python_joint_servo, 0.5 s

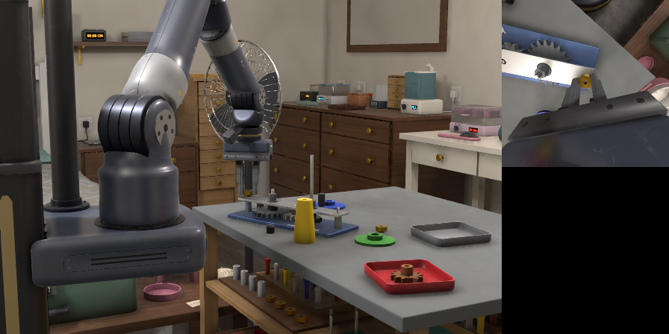R joints -47 45 87 0 47 168, 376 345 65, 0 0 -100, -86 50 0, 23. Torso joints 465. Base. Camera -139 -1289 389, 30 94 -16, 95 -30 -1
arm.servo_j([-0.828, 0.792, 1.518, 0.000, 0.827, 2.927])
arm.gripper.move(0.023)
torso.move(0.465)
base.move(0.000, 0.000, 0.000)

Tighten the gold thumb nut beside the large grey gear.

arm.servo_j([-0.828, 0.793, 1.518, 0.000, 0.828, 2.720])
arm.gripper.move(0.038)
